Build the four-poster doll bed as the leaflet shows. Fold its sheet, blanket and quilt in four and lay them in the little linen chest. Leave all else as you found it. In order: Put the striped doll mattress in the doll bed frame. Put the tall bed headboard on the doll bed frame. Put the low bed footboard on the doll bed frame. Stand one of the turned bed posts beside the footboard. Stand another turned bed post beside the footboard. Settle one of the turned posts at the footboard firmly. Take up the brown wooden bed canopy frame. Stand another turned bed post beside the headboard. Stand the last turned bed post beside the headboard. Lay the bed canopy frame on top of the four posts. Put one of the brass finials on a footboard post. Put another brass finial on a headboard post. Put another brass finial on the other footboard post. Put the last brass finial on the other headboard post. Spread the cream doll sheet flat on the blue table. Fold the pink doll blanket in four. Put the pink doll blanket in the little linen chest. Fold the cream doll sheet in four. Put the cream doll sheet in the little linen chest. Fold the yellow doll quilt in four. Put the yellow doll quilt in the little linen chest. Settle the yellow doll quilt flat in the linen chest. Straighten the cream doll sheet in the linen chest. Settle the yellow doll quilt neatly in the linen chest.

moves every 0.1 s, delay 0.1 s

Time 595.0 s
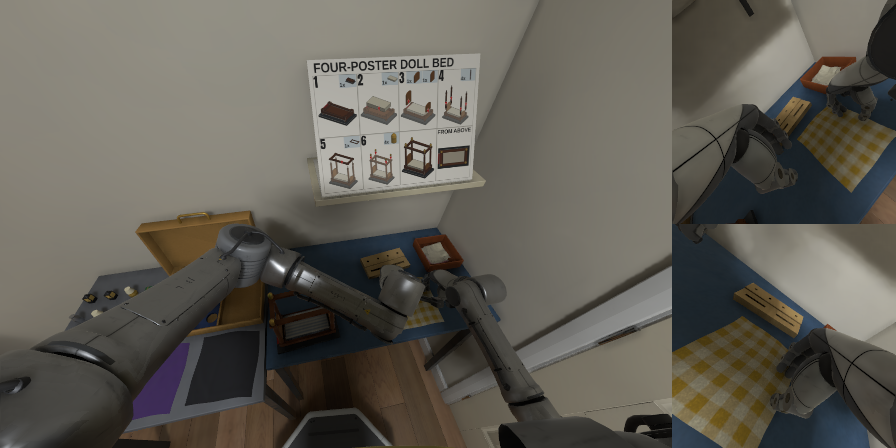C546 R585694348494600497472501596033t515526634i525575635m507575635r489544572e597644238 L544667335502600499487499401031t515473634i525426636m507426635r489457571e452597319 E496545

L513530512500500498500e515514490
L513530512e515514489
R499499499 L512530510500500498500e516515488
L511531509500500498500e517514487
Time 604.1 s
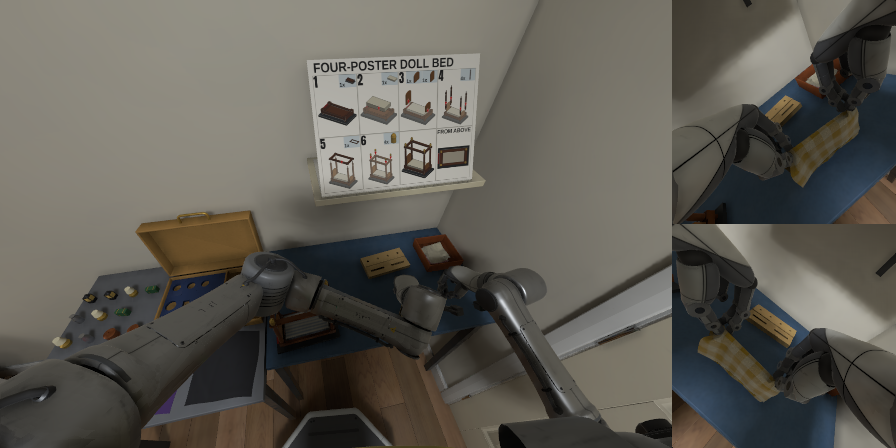C546 R587672337494600497465500594000t519550632i526560635m507557634r489546560e609637230 L554672331507600500499500400000t519449631i526437636m506442634r489453560e462608310 E496545

R499503500t501515493 L499503500500499500500t501487494
R499504501500501500500t501515493 L499504500t501487494
R499505501t501515493 L499505501t501487494
R499505501499501500500t501515493 L498505501499499500500t501487494
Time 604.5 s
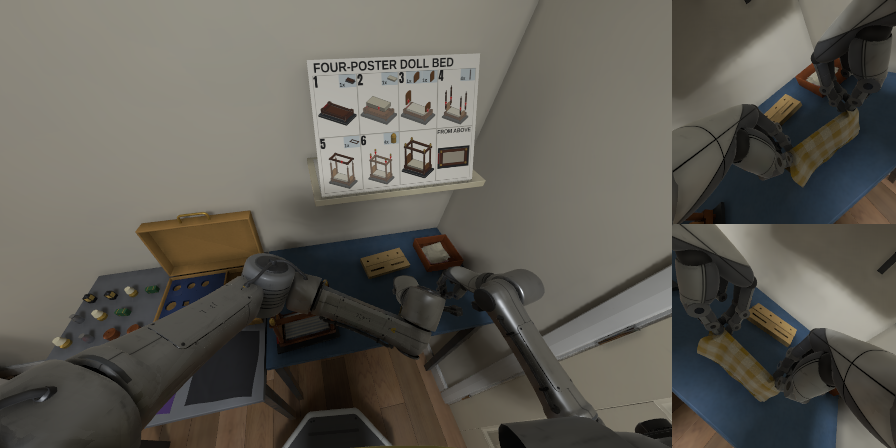C546 R587674337493600497466500594000t519550632i526560635m507557634r489546560e608638230 L554674332507600500500500400000t519449631i526437636m506442634r489453560e462609310 E496545

R499505502t501515493 L498505502t501487494
R498504503499501500500t501515493 L498504503499499500500t501487494
R498504504t501515493 L498504504t501487494
R498504505499501499500t501515493 L498504504499499499500t501487494
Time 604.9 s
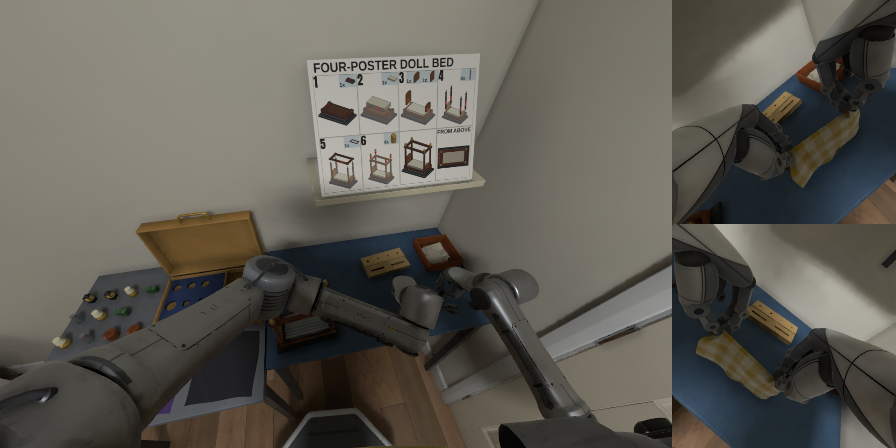C546 R587676339493600496467502594000t519550632i526560635m507557634r489546560e607639232 L554676333507600498501498400000t519449631i526437636m506442634r489453560e462609309 E496545

R498504505t501515493e495504510 L498504505t501487494
R498504506498500499500t501515493 L498504507499500499500t501487494
R498503508t501515493 L497503508498500500500t501487494
R498503509498500500500t501515493 L497503508498500500500t501487494e500495503
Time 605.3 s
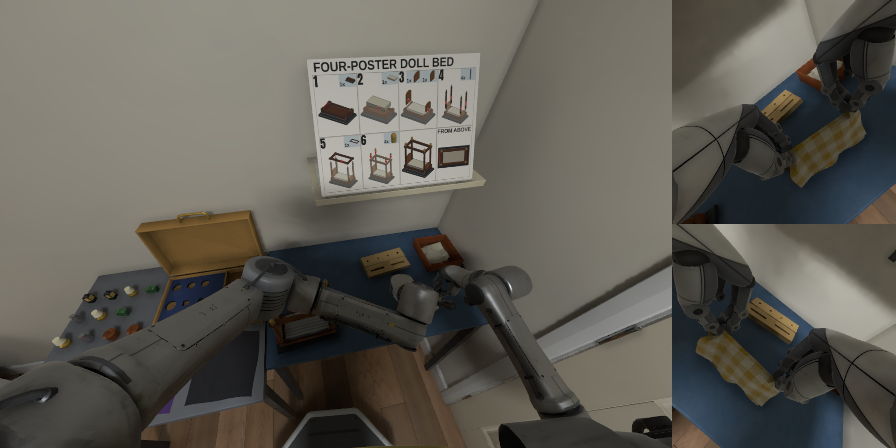C546 R587678342494600493467504594000t519550632i526560635m507557634r489546560e606639236 L553678336508600496502496400000t519449631i526437636m506442634r489453560e462609309 E496545

R497503508t501515493 L497503508498500499500t501487494
R497502508499500500500t501515493 L497502509t501487494
R497502508498500499500t501515493 L497502509498500499500t501487494
R497501509t501515493 L497502509t501487494
